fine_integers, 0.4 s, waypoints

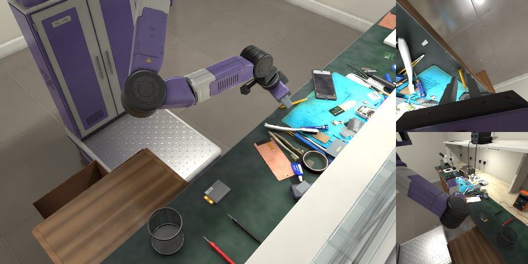R 670 195 32, 21 54 -82, -93 37 0, 25. Camera 1025 -599 809, -46 47 -75, 72 70 0
67034,19541,3217,-14528,21495,4639,2464

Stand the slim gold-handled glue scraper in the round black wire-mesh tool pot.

67096,19748,1642,-14529,21528,4635,2464
